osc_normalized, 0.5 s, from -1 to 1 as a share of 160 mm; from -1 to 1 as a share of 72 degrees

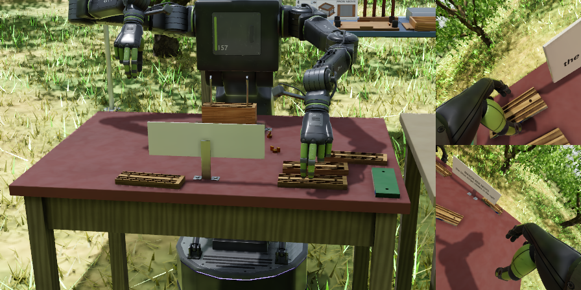R 418 -263 217, 0 0 -100, 100 0 0, 69, tips 15 5 125, 24 89 126, 6 89 126, -10 40 66, -21 39 60. L 723 256 47, 0 -3 -100, -100 -1 0, 69, tips 15 -4 125, 24 -88 125, 6 -89 125, -10 -40 66, -21 -39 59. Base. Camera 2212 276 616, -93 -15 -32, -16 99 -2

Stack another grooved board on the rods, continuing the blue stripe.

[0.000, 0.002, 0.000, 0.000, 0.000, 0.000, -0.45, 0.000, 0.000, 0.000, 0.000, 0.000, 0.000, 0.000, 0.000, 0.000, 0.000, 0.000, 0.000, 0.000, 0.000, 0.000, -0.008, 0.027, -0.182, 0.000, 0.000, 0.000, -0.45, 0.000, 0.000, 0.000, 0.000, 0.000, 0.000, 0.000, 0.000, 0.000, 0.000, 0.000, 0.000, 0.000, 0.000, 0.000, 0.000, 0.000, 0.000]
